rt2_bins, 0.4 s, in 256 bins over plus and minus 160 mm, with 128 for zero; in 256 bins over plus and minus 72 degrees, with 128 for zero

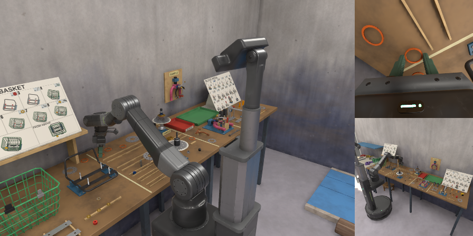R 775 -42 27, 7 13 -99, -87 49 0, 41. Base. Camera -478 690 812, 61 -70 -38, -76 -65 -1

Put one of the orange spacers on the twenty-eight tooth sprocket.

0 98 106 172 128 128 123 184 128 128 128
